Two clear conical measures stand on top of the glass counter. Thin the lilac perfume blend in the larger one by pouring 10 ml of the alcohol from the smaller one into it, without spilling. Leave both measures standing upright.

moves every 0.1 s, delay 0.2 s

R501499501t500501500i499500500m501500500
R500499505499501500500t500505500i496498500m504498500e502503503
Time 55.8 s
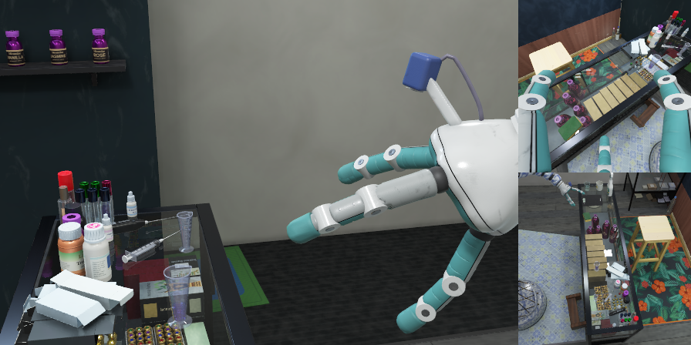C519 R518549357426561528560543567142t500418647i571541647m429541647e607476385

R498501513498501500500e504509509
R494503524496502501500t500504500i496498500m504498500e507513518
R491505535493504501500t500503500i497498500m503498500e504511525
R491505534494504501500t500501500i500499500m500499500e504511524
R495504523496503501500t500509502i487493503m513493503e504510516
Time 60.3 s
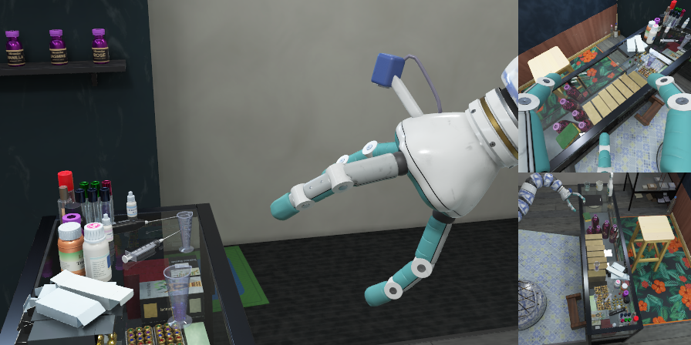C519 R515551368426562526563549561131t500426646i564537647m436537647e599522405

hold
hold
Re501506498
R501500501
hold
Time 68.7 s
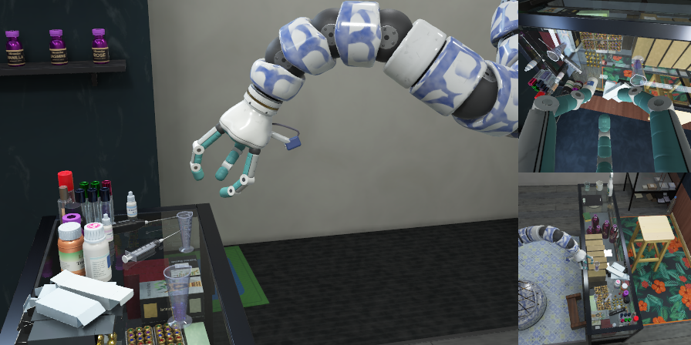C519 R479582479451587509472494404043t500470646i526515646m474515646e576539457

R493508522491522500500
R493508522492522500500e484500511
R492508522492523500500e484499511
R493509521492523500500
R493509521492523500500
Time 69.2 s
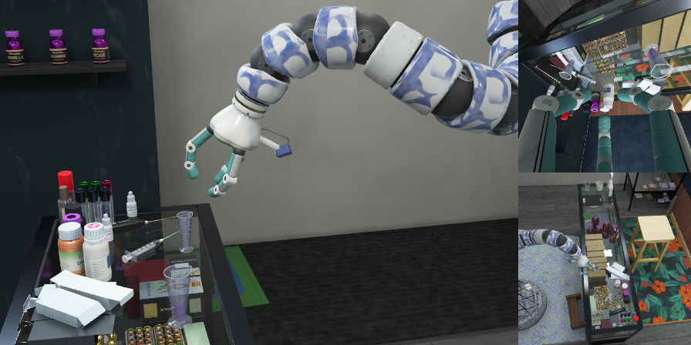C519 R476586489455589512443482420043t500470646i526515646m474515646e570539462

R493509521493523501500
R492509521493523501500
R492509521493523502500
R493510520494523502500
R493511520494523502500
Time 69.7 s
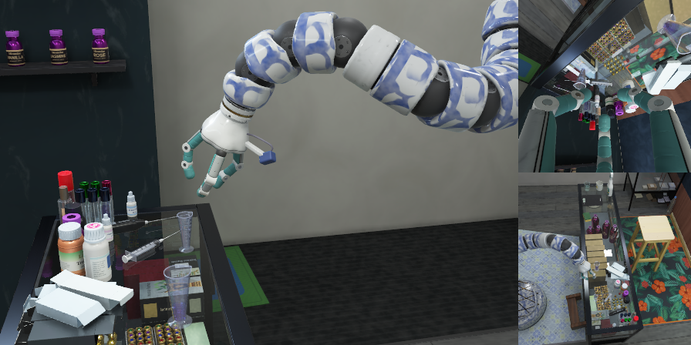C519 R472590498460590517420475445043t500470646i526515646m474515646e563540467

R493511520494523502500
R492511521494523502500
R492512522495523502500
R492513521495523503500
R492514520496522503500
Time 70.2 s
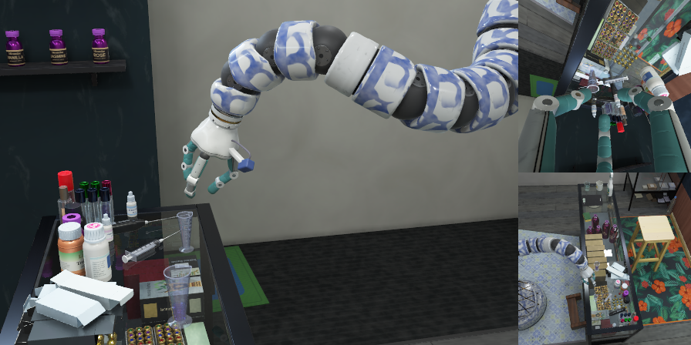C519 R468595507464591522408469477043t500470646i526515646m474515646e557543473

R492513519496521503500
R492512519497518503500
R492511517497516503500e487503515
R493510515497514503500
R495509512498512502500
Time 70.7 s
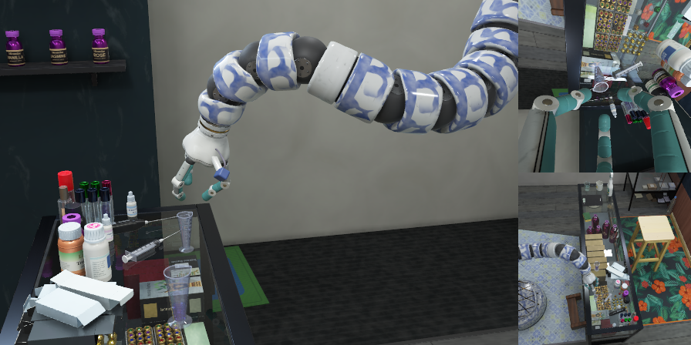C519 R464601515468591528407465508043t500470646i526515646m474515646e551546479

R496507510498509502500
R497505508499506501500
R499503504
R500501502
R501500500500501501500
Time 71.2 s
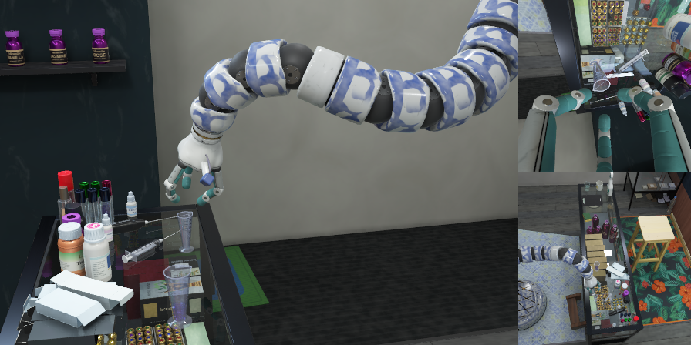C519 R462605520470591530410463522043t500470646i526515646m474515646e548547484

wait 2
R502498500500500500500
hold
R501499500
R499504502
R497510504500501500500
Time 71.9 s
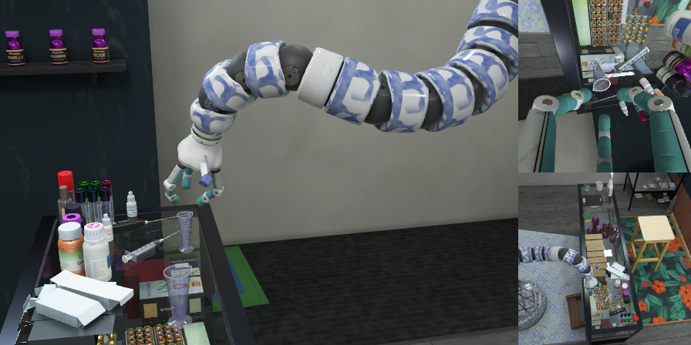C519 R461605521470591530410463523043t500470646i526515646m474515646e547548485

R497519505499502501500
R497526505499502501500
R499529503
R500528502
R501523501
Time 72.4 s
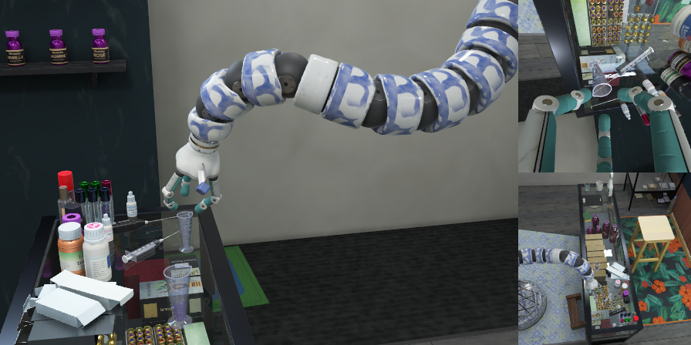C519 R460611522471591530411463525043t500470646i526515646m474515646e546551487

R502518500
hold
R501504499
hold
hold
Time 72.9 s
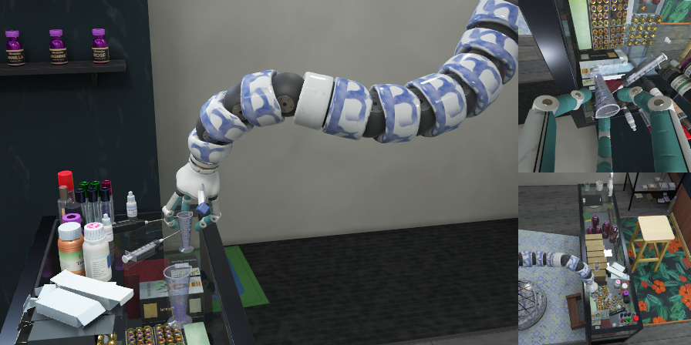C519 R460621523471591530411463525043t500470646i526515646m474515646e547556490

R501498500
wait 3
R502497499
hold
hold
R502498500
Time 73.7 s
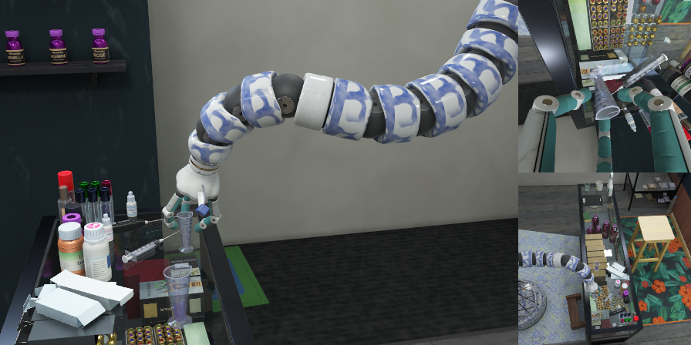C519 R460621523470591530411462526043t500470646i526515646m474515646e547556491

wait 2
Rt500505500i496498500m504498500
hold
Rt500505500i496498500m504498500
Rt500505500i496498500m504498500
Rt500505500i496498500m504498500
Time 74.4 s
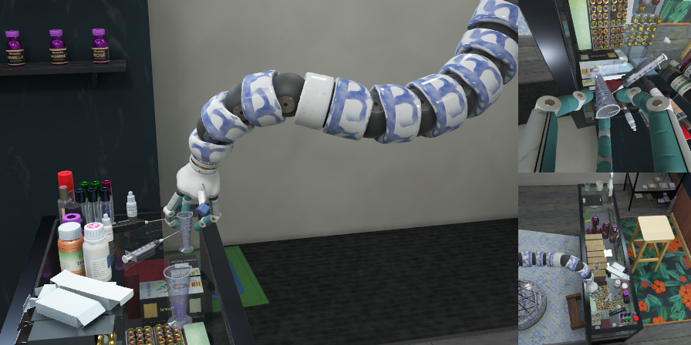C519 R460620523470591530411462526037t500474646i523513646m477513646e547556490

Rt500505500i496498500m504498500
Rt500505500i499500500m501500500
Rt500502499i497498498m503498498
Rt500506497i490494495m510494495
Rt500510495i484490492m516491492
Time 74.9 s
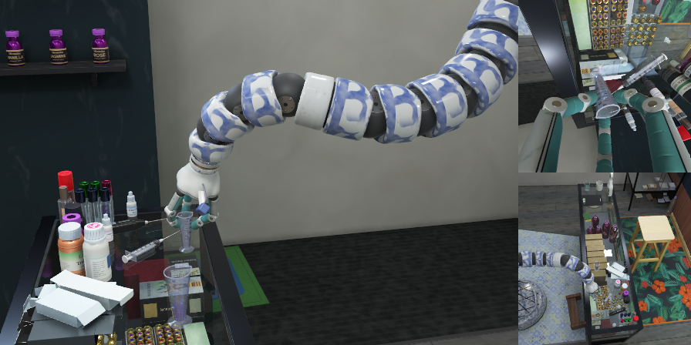C519 R460620523470591530411462526029t500480647i520512647m480512647e547556490

Rt500512494i483490492m516491492
hold
Ri484491492m515493493
hold
hold
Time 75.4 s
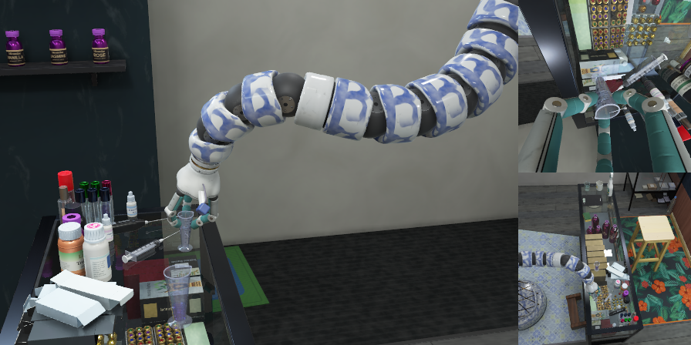C519 R460620523470591530411462526025t500481646i519511646m482510645e547556490

hold
hold
hold
R501492499
R501486498
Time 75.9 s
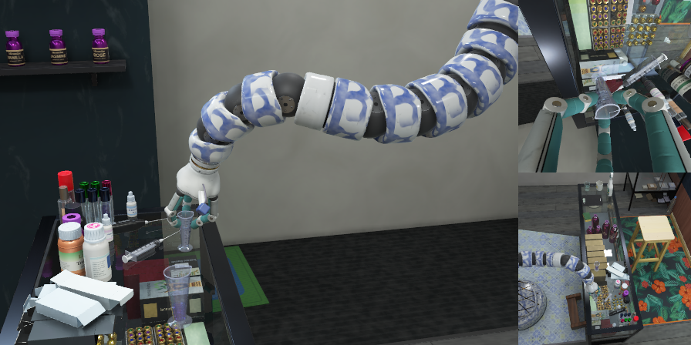C519 R460620523470591530411462526025t500481646i519511646m482510645e547556490

R501476496
R502470493
R502462486499498501500e500479485
R501457480498497502500e502474481
R501455470495496504500
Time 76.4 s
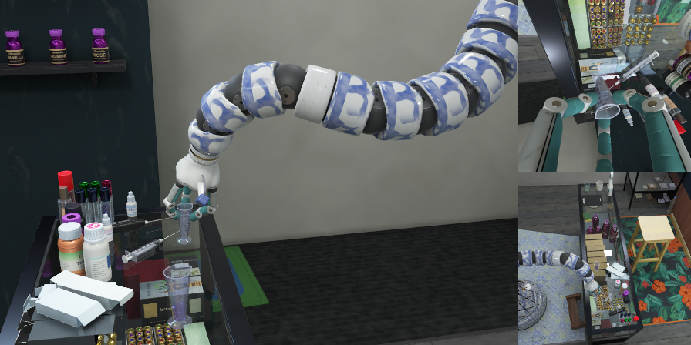C519 R460614521470591529411462525025t500481646i519511646m482510645e547553488

R501457460493496505500m515494494
R501464453491495506500
R501469448490495507500e514488477
R501475446489494508500
R501480442488494509500
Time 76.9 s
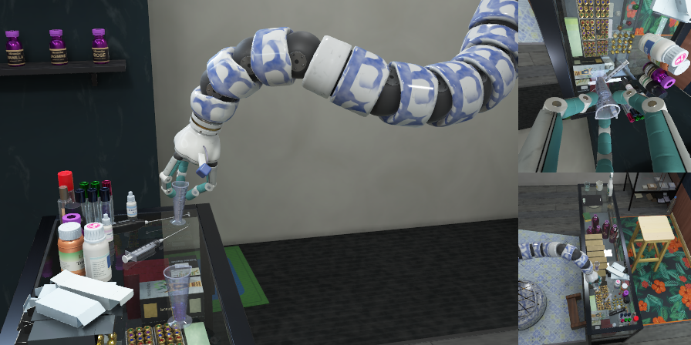C519 R460597508464591521412459523025t500481646i519511646m482510646e550542479

R500486441487494509500e518501484
R500490441487494509500e518503485
R500495441486493509500e518510490
R501500440486493508500e517511491
R502505441486493508500
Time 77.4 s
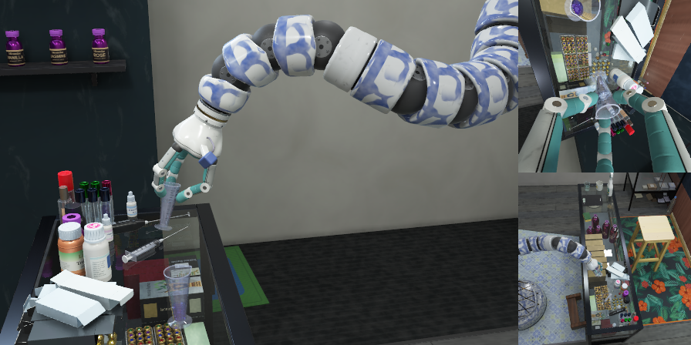C519 R459589484452588502415453524025t500481646i519511646m482510646e557541471

R502509445487493507500
R502514450487494507500e515517498
R502517457489494507500e512522502
R504522468491495505500e511524505
R504523477493496504500e510520505
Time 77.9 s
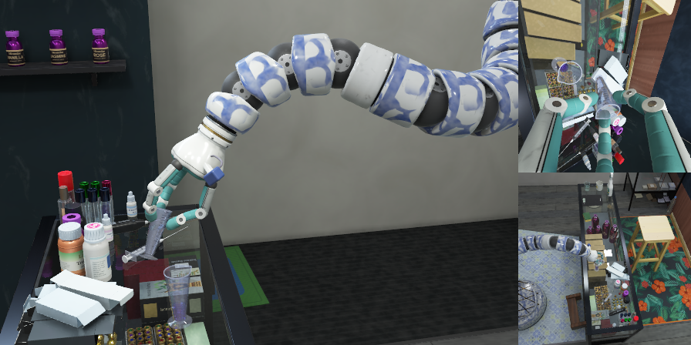C519 R458592460444580480418449525025t500481646i519511646m482510646e564545467

R505524487495497503500e507517506
R505523494496497502500
R505518498498498501500
R504513500
R503508501
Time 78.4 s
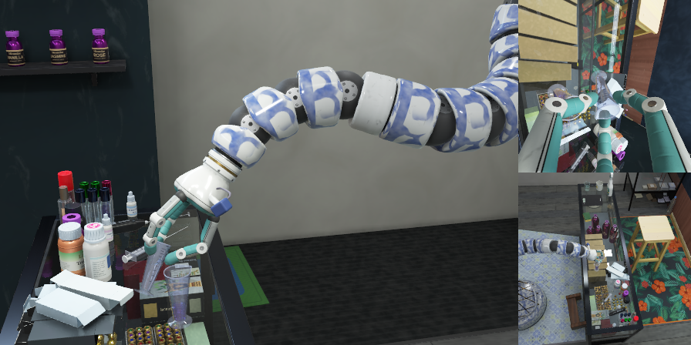C519 R460601450441575469419447526025t500481646i519511646m482510646e568553469

hold
R502500500
hold
hold
hold
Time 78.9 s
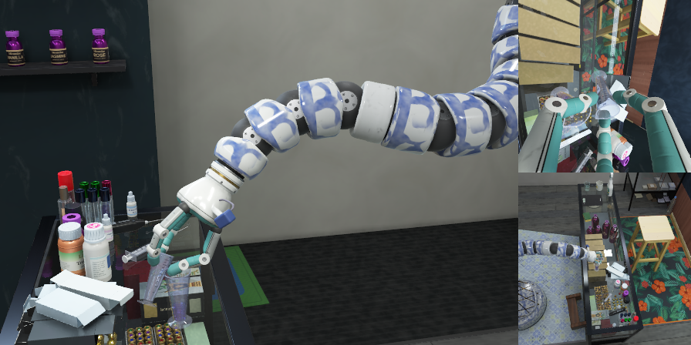C519 R460605450441575468419447525025t500481646i519511646m482510646e568555470

hold
hold
hold
hold
hold
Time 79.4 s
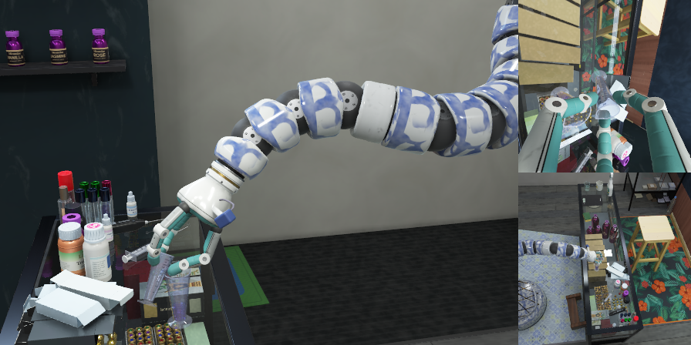C519 R460605450441575468419447525025t500481646i519511646m482510646e568555470

hold
hold
hold
hold
hold
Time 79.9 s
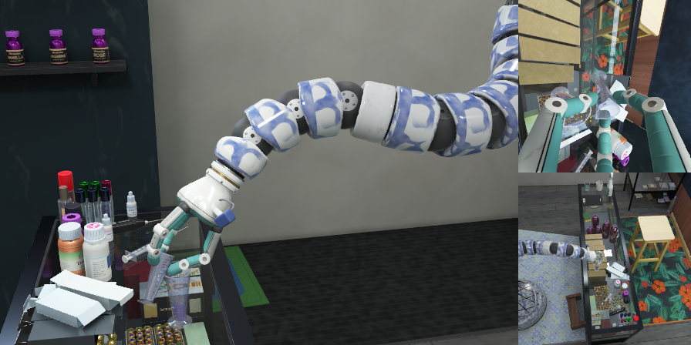C519 R460605450441575468419447525025t500481646i519511646m482510646e568555470

R501500501497501502500
R501501502494502504500
R502503503490502507500
R503504503486502510500
R505505504484501511500
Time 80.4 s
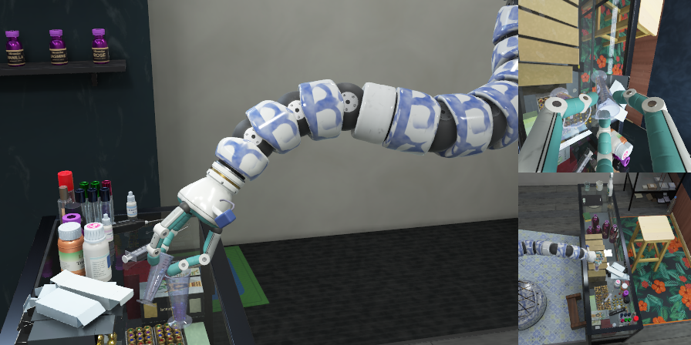C519 R460606450440573467420447527025t500481646i519511646m482510646e569556471

R505504504483501511500
R503503504485500510500t501511495i483491491m515495493
R503502503487500509500
R502500502490500507500
R502499502492500506500
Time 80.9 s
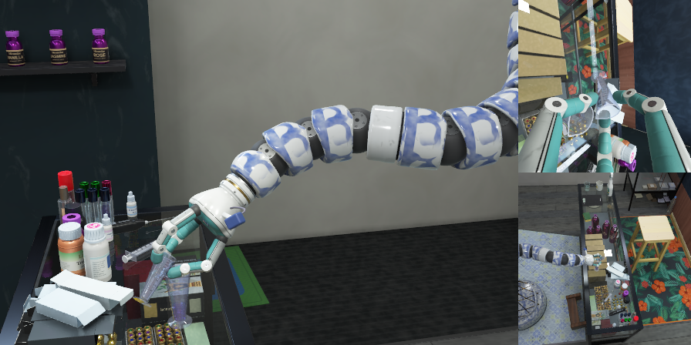C519 R461607451431555454428444541025t500481646i519511646m482510646e576564475

R502499501493500505500
R502500501494500504500
R502500501494500504500
R502500501494500504500
R502500500494500504500
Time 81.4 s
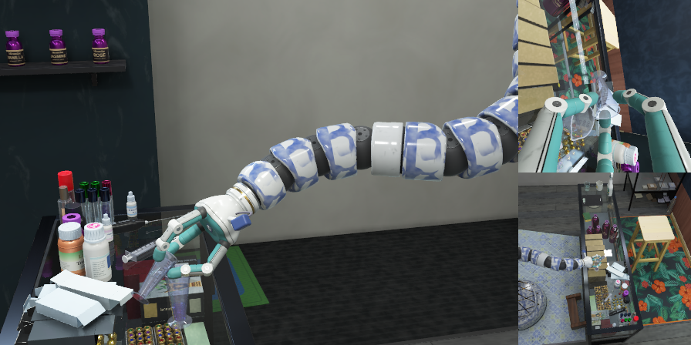C519 R461607452426543448433443547025t500481646i519511646m482511646e579570479

R502499500494500504500
R502500499494500504500
R502500499494500504500
R502500499494500504500
R502500500494500504500
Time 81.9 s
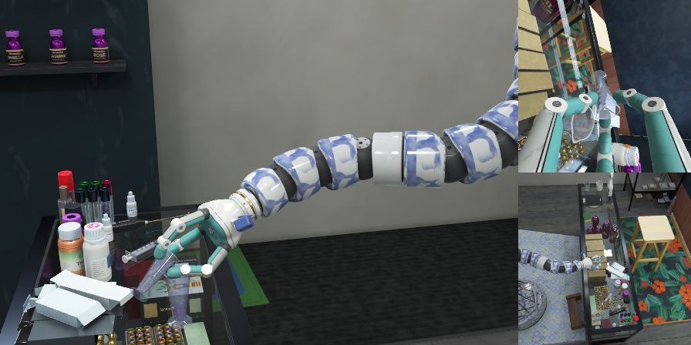C519 R461607452424535445436444553025t500481646i519511646m482511646e580574482

R502499500494500504500
R501498500494500504500
R501498500495500504500
R501498500495500504500
R502499500494500504500
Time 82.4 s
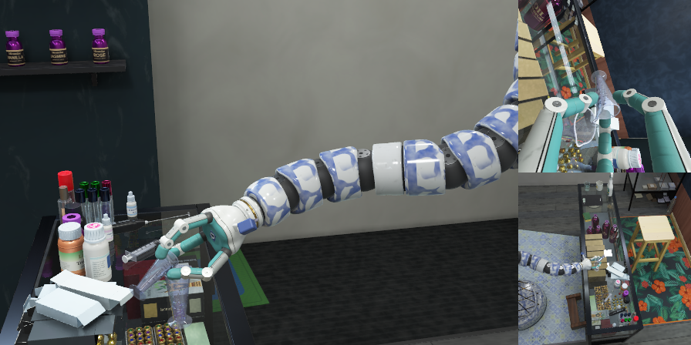C519 R461607452423525442439445557025t500481646i519511646m482511646e581578485

R502499501494500504500
R502499501495500503500t501511495i483492492m514494494
hold
hold
R501499500499500501500
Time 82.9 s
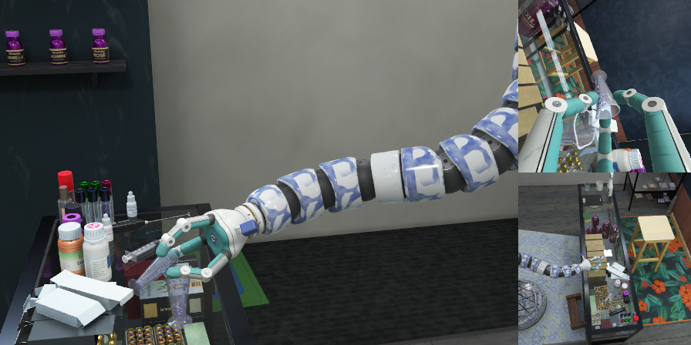C519 R461607452421517440442447562025t500481646i519511646m482511646e582581487

R501499500
hold
hold
hold
hold
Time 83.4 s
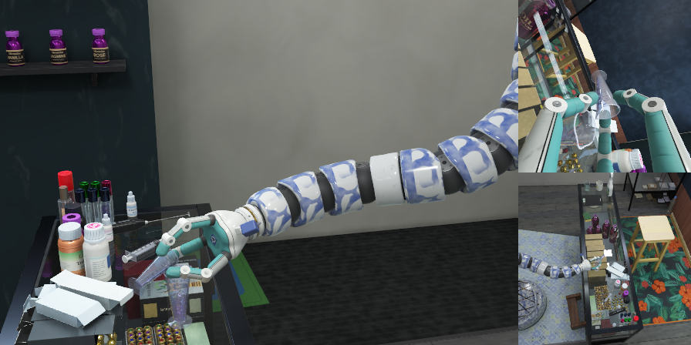C519 R461607452421515440443447563025t500481646i519511646m482511646e581581487

hold
hold
hold
hold
hold
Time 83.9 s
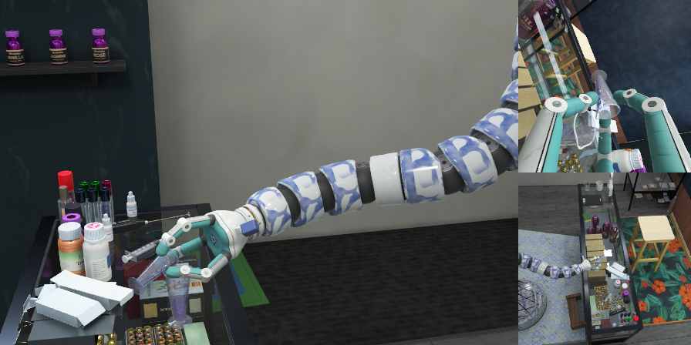C519 R461607452421515440443447563025t500481646i519511646m482511646e581581487

hold
hold
hold
hold
R501499499504500497500t501511495i482491491
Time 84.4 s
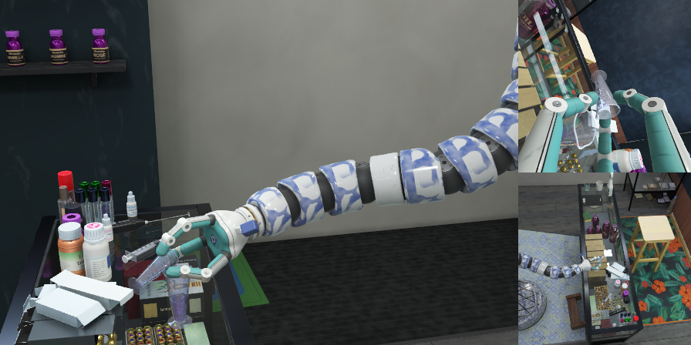C519 R461607452421515440443447563025t500481646i519511646m482511646e581581487

R501499498509500495500
R501498498513500492500
R501498498516500490500
R501498499517500489500
R500497500518500489500
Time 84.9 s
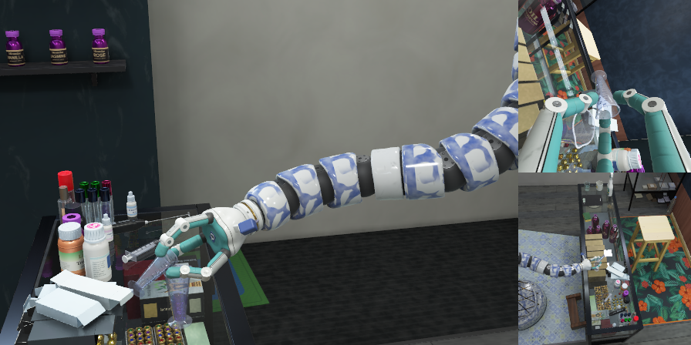C519 R461607452422523441440445558025t500481646i519511646m482511646e581579486

R501497498517500489500e489470479
R500497498518501488500
R499495498518501488500
R498494497518501489500
R498492496518500489500
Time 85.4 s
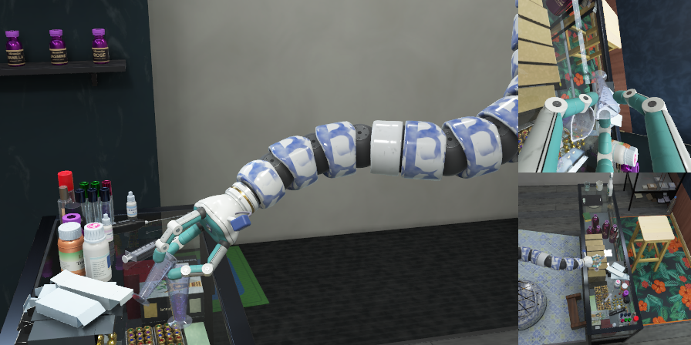C519 R461607451428548450431443544025t500481646i519511646m482511646e578568478

R499493496517500489500
R500494497515500490500
R500495498511501493500
R501497498507501496500
hold
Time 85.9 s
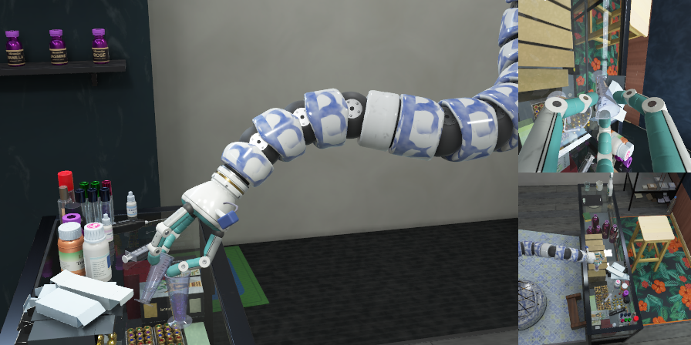C519 R460606451437570465422445530025t500481646i519511646m482511646e571557471

R501498500
hold
hold
hold
hold
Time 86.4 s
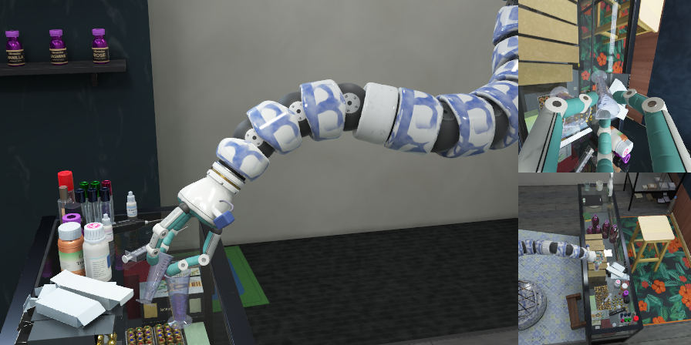C519 R460605450440574470420446528025t500481646i519511646m482511646e569556469

hold
hold
hold
R500493498
R499486498
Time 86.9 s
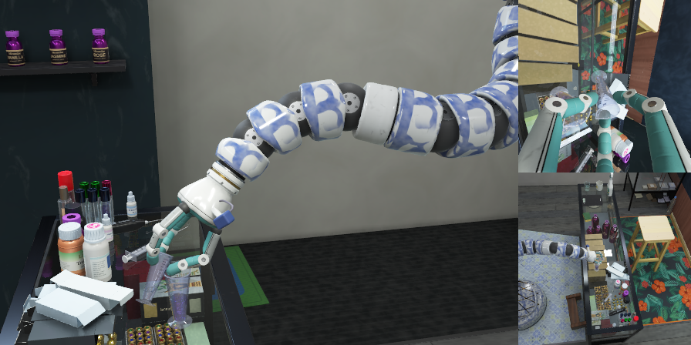C519 R460605450440574470420446528025t500481646i519511646m482511646e569556469

R498476502501502499500
R497469510503503497500t501510495i483491491m513494494
R497466525507504495500
R498467539510505493500
R500473554513506491500
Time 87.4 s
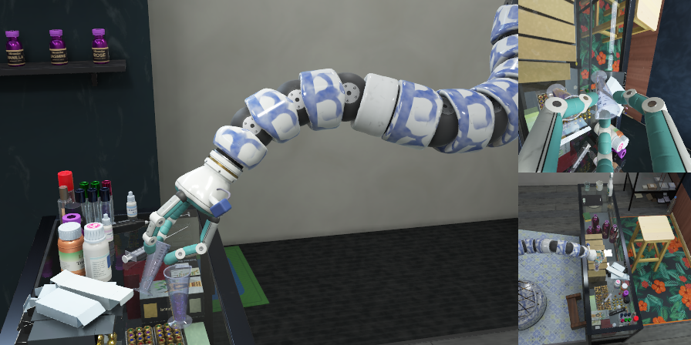C519 R459599451440575472420447528025t500481646i519511646m482510646e568552468

R501481561514506490500
R502489565514506489500e473489516
R502495568515506489500
R503502569514506488500
R503508568514506488500
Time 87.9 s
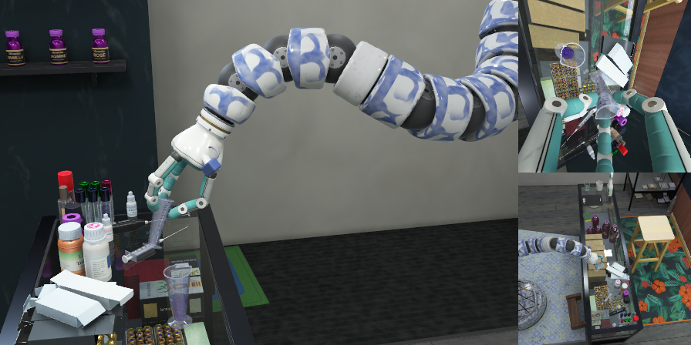C519 R458590473448585489416452526025t500481646i519511646m482510646e559546471

R502514567513506488500
R502520565513506489500
R503526559511505490500
R504533552510505491500
R503536543507504493500
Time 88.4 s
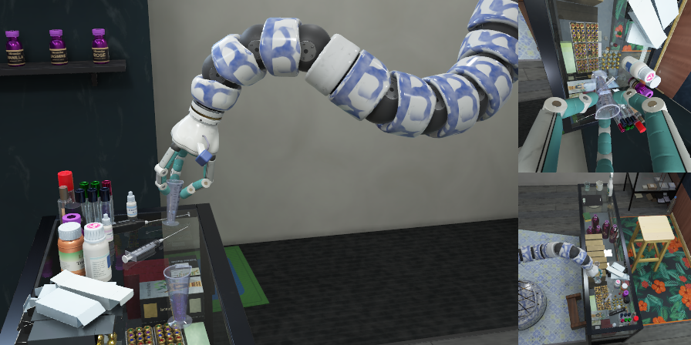C519 R459594502462592510411461525025t500481646i519511646m482510646e548547483

R502537535505503495500
R502536525503502497500
R502535517502502498500
R502530510
R501524505
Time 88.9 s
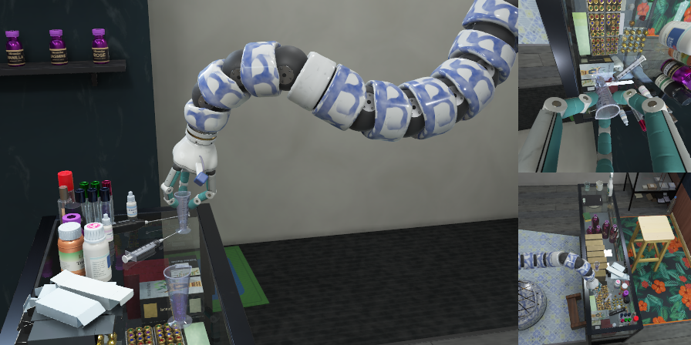C519 R460609520473594521409468526025t500481646i519511646m482510646e543554494

R502519502t501510495i482490490m514496494
R502514501
Rt501510495i483490491
Rt501510495i483491491
Rt501510495m513495494
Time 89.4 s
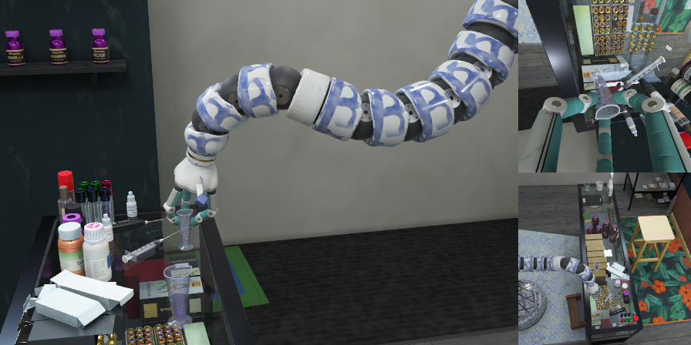C519 R460620523474594523409469527025t500481645i519511646m482511646e544559497

R501499499t501510495
Rt501510496
hold
hold
Rt501508497i487493494m510496496
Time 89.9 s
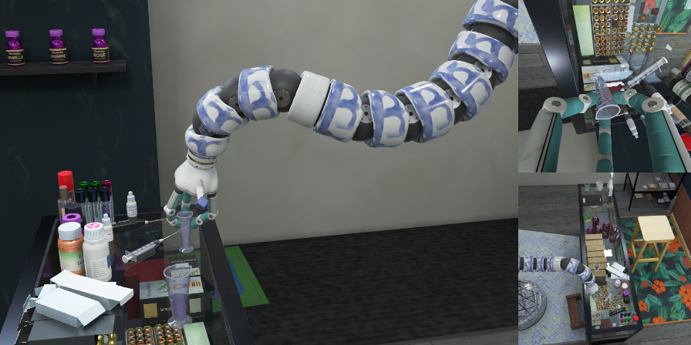C519 R460621523474594523409468527025t500481645i519511646m482511646e544559497

Rt500503499i495497498m504499499
Rt500499500i501500500m499501500
Rt500497500i502501500m497502500
Rt500495500i504502500m496502500
Rt500491500i506504500m493504500
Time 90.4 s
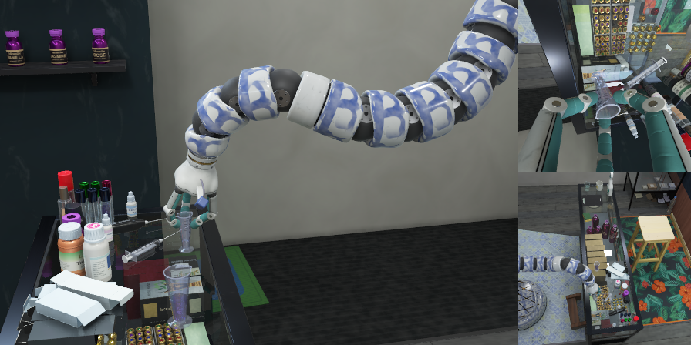C519 R460621523474594523409468527027t500480646i520511646m481511646e544559497

Ri505503500m495503500
hold
R502498500t500493500i505503500m495503500
R502492500i505503500m495503500
R502484500t500494500i505503500m494503500
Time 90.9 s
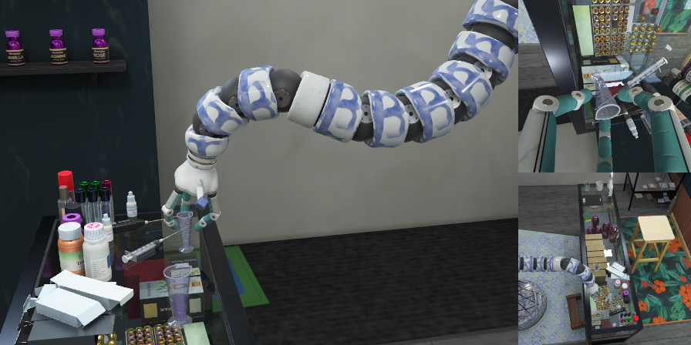C519 R460621523474594523409468527043t500471646i526515646m475515646e544559497

R502471499t500495500i504502500m495502500e496486493
R504462499500500501500t500494500i505503500m494503500e498483490
R508455499498498505500
R513453500497496511500t500495500i505503500m495503500
R518457501496495515500i504502500
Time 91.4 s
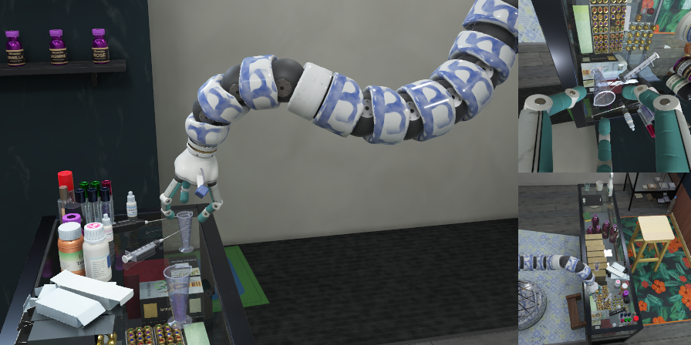C519 R460613523473594522409468527060t500462646i533519646m467519646e544556495

R522463501495495516500t500494500i505503500m495503500
R524471501496496513500
R525478501497497509500
R520483500499498506500
R516488500
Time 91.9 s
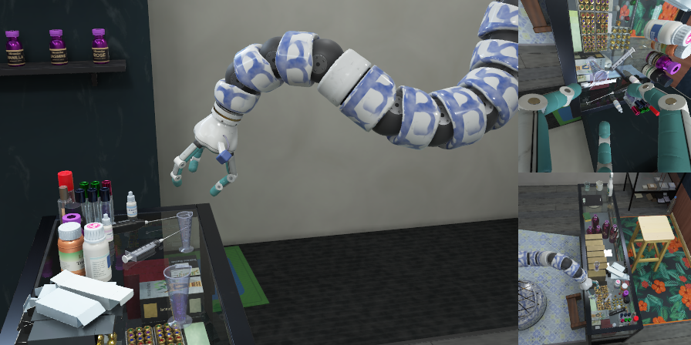C519 R467597523456589514415454524075t500454646i539523646m460523646e557555491

hold
hold
hold
R502498499
hold
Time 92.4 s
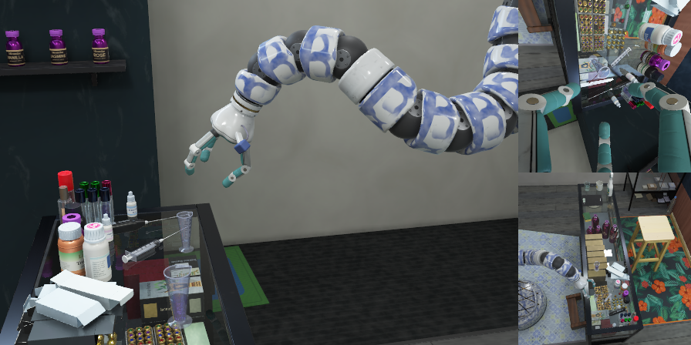C519 R472592523451586512417450523077t500453646i540523646m459523646e563556489

hold
hold
hold
hold
hold
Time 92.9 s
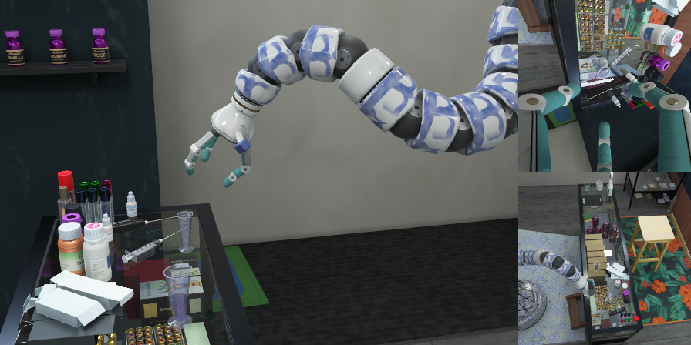C519 R472592523451586513417450523077t500453646i540523646m459523646e563556489

hold
hold
hold
hold
hold
